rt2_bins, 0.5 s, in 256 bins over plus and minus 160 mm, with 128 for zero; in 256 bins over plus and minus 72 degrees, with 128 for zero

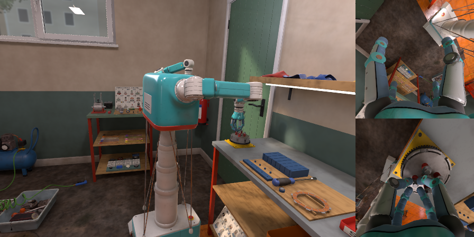R 485 -76 100, 0 0 -100, -28 -96 0, 16, tips 0 -14 123, 15 0 123, 0 15 123, -15 0 123. L 299 363 330, 0 0 -100, 0 -100 0, 126, tips 0 73 123, 73 0 123, 0 -73 123, -73 0 123. Base. Camera -366 -1096 482, 36 90 -24, 93 -36 3

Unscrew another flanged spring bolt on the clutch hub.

0 128 129 128 128 128 30 221 128 128 128 128 128 128 128 128 128 128 128 128 128 128 128 128 128 128 0 128 128 128 128 128 128 128 128 128 128 128 128 128 128 128
